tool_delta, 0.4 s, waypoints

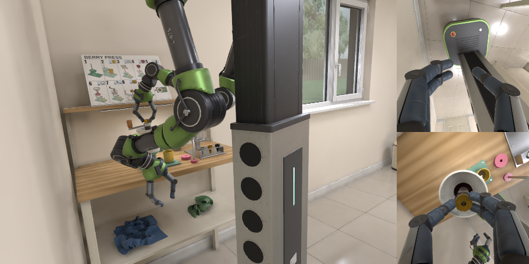R -264 123 1111, 0 99 16, 100 -1 8, 21, tips 0 -20 144, 12 18 146, -12 18 146. L -146 382 774, 25 97 -2, 81 -20 54, 34, tips 0 26 145, 12 -25 146, -12 -25 146. Base. Camera 1255, -1 18 98, 100 7 0

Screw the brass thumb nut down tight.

R499500499501501502502t500498500i500501500m500501500 L500500500500500500501t500500500i500500500m500500500 B500500500
